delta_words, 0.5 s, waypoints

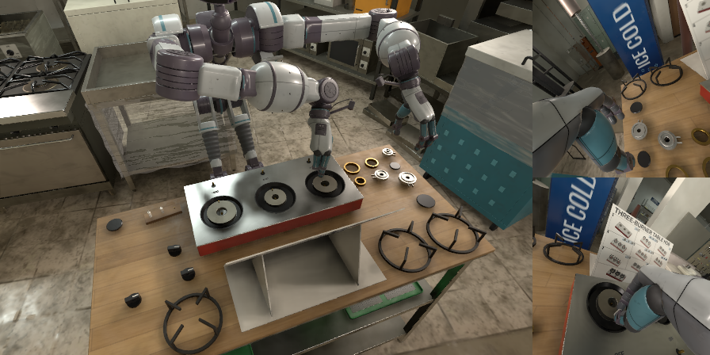R 165 707 751, 0 99 -12, -19 -12 -97, 0, tips 22 48 153, 24 71 154, 9 55 79. L 475 658 855, 0 100 0, -56 0 83, 73, tips 22 -11 153, 34 -104 154, 9 -105 154. Base. Camera 817, -2 70 71, 100 2 0

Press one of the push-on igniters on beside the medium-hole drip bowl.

R down 11 tipaway 0t503517493i503483493m500500500 L right 0 open 1t500500500i500500500m500500500 B500500500
